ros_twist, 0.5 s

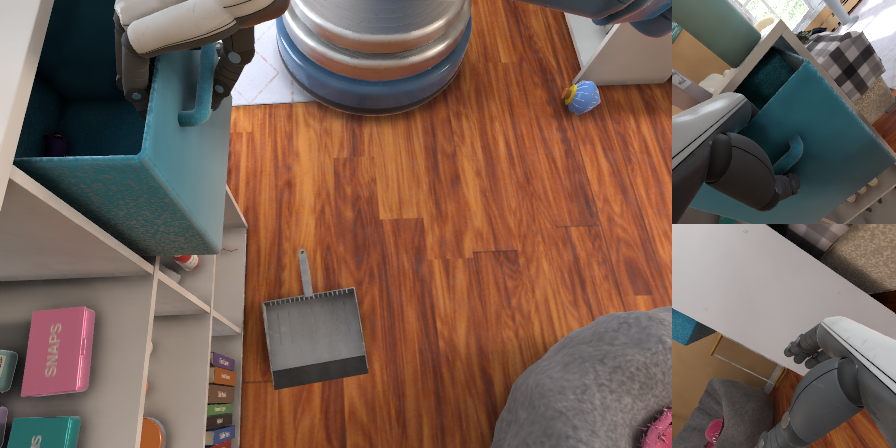R 605 1 380, -13 99 10, 99 13 -6, 136, tips 21 -15 175, 30 148 177, 6 149 178, -18 150 173, -40 147 146. L 780 341 786, 26 -8 -96, -60 77 -22, 12, tips 21 -47 176, 30 -83 178, 6 -78 178, -18 -79 173, -39 -84 155. Camera 909 678 1195, -27 -25 -93, -68 74 0

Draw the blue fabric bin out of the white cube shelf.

right_twist: {linear: {x: 0.000, y: 0.000, z: 0.000}, angular: {x: 0.00, y: 0.00, z: 0.00}}
right_gripper: {position: 0.136}
right_thumb: {thumb_x: 0.000, thumb_y: 0.000, thumb_z: 0.000}
right_index: {index_x: 0.000, index_y: 0.000, index_z: 0.000}
right_middle: {middle_x: 0.000, middle_y: 0.000, middle_z: 0.000}
right_ring: {ring_x: 0.000, ring_y: 0.000, ring_z: 0.000}
right_little: {little_x: 0.000, little_y: 0.000, little_z: 0.000}
left_twist: {linear: {x: -0.005, y: 0.005, z: 0.000}, angular: {x: -0.02, y: -0.02, z: 0.00}}
left_gripper: {position: 0.000}
left_thumb: {thumb_x: 0.003, thumb_y: -0.036, thumb_z: -0.010}
left_index: {index_x: -0.002, index_y: 0.017, index_z: -0.005}
left_middle: {middle_x: 0.000, middle_y: 0.003, middle_z: -0.005}
left_ring: {ring_x: 0.002, ring_y: 0.007, ring_z: -0.003}
left_little: {little_x: -0.001, little_y: 0.005, little_z: -0.001}
